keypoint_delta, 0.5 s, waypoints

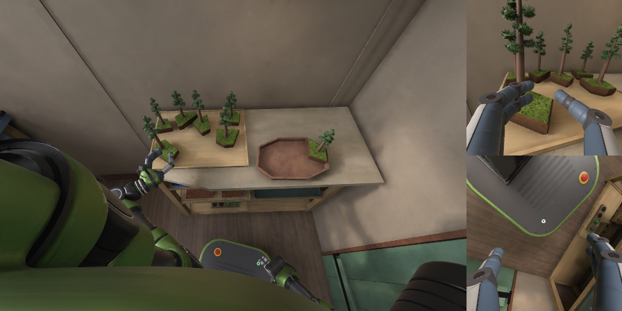R 188 1099 -26, -12 98 16, -57 -20 79, 126, tips 0 -75 146, 12 74 147, -12 74 147. L -291 678 410, 23 7 97, 97 0 -23, 32, tips 0 25 145, 12 -24 147, -12 -25 147. Camera 1626, 0 86 51, 100 0 0

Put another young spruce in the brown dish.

R500500500t500500500i500500500m500500500 L464501507488499507478499501t500501500i500500500m500500500
